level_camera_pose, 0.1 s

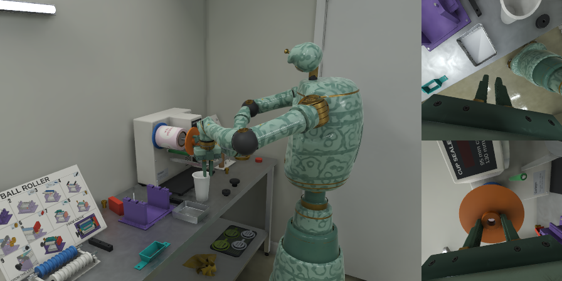R -78 462 1555, -88 -2 48, -2 100 0, 39. L -17 546 1346, 0 100 0, 96 0 30, 16. Base. Camera 1520, 0 28 96, 100 1 0
R480616639412498548498600500039 L496636587500600500596500530016 B500500500

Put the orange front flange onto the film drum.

R479616640412499548499600500029
